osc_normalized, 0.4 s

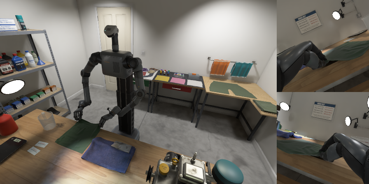R 431 -243 31, 53 53 -66, 77 4 64, 0, tips 16 43 123, 24 54 125, 6 52 124, -13 53 121. L 411 6 32, 63 -26 -73, -76 -4 -65, 0, tips 14 -42 123, 24 -50 125, 6 -55 125, -13 -54 122. Base. Camera 1104 692 924, -80 -34 -49, -40 92 2

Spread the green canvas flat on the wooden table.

[0.000, 0.000, 0.000, 0.000, 0.000, 0.000, 0.09, -0.004, -0.134, 0.015, 0.010, 0.107, 0.000, 0.000, 0.088, -0.003, -0.011, 0.084, -0.005, 0.000, 0.000, 0.000, 0.000, 0.000, 0.000, 0.10, -0.007, 0.137, 0.016, 0.011, -0.099, -0.006, 0.000, -0.067, 0.004, -0.006, -0.073, -0.009, 0.000, 0.000, 0.000]
